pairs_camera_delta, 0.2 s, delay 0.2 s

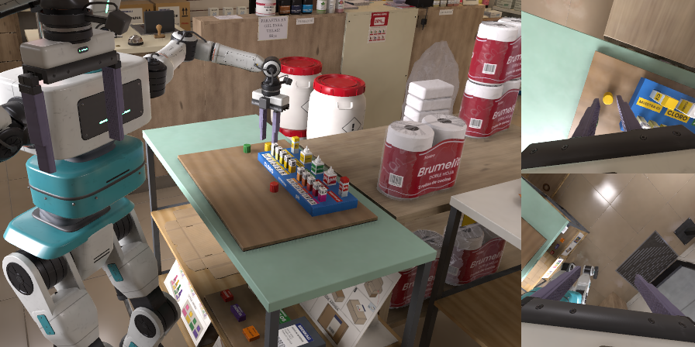R -269 -41 787, -3 89 45, -49 38 -78, 128. L 30 -128 1852, -3 89 45, 80 29 -53, 40. Base. Camera 788, 3 -89 -45

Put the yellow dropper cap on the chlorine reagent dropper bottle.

L: position x=-1 y=+21 z=+11 rotation rx=+0.3 ry=-0.2 rz=+0.0 | base forward=+0 left=+0 turn_left=+0.0
